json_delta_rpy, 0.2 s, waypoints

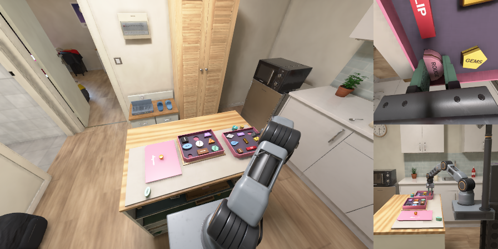R 409 -467 945, -1 0 -100, 100 1 -1, 26. Base. Camera 21 146 1581, 73 -18 -66, -24 -97 0

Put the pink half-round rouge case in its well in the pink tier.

{"arm": {"position": {"x": 0.0, "y": -0.1, "z": -8.6}, "grip": 0.18}}
